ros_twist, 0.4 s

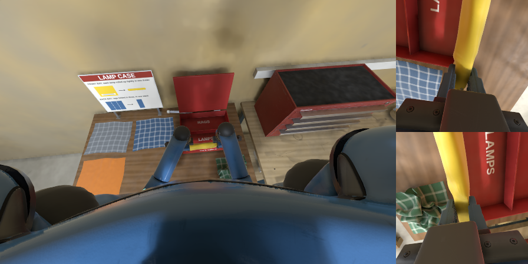R 384 -164 159, 9 0 -100, 100 0 9, 25. L 386 36 159, 9 -1 -100, -100 0 -9, 25. Base. Head -6 63. Camera 93 -6 920, 45 -5 -89, -10 -99 0

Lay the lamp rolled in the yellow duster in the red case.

right_twist: {linear: {x: 0.067, y: -0.040, z: -0.008}, angular: {x: 0.00, y: 0.00, z: 0.00}}
right_gripper: {position: 0.017}
left_twist: {linear: {x: 0.064, y: -0.040, z: -0.007}, angular: {x: 0.00, y: 0.00, z: 0.00}}
left_gripper: {position: 0.017}
cmd_vel: {linear: {x: 0.000, y: 0.001}, angular: {z: 0.001}}
head: {pan: 0.00, tilt: 0.00}
